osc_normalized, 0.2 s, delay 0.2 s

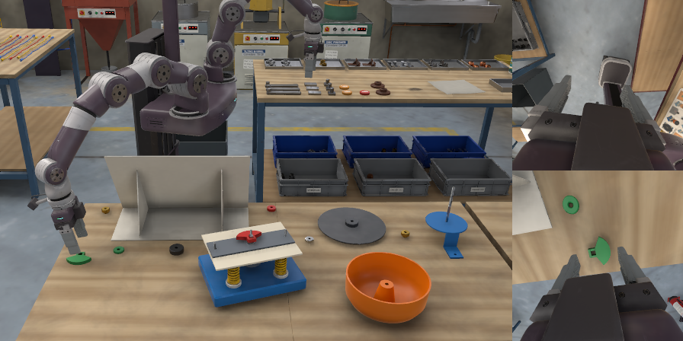R -121 -648 63, 17 5 -98, 27 -96 -1, 72. L 398 301 333, 0 0 -100, 0 -100 0, 94. Base. Camera 626 -1752 914, -19 87 -45, 98 22 2

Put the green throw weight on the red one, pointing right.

[0.012, -0.004, -0.001, 0.000, 0.000, 0.000, -0.54, 0.000, 0.000, 0.000, 0.000, 0.000, 0.000, -1.00, 0.000, 0.000, 0.000]
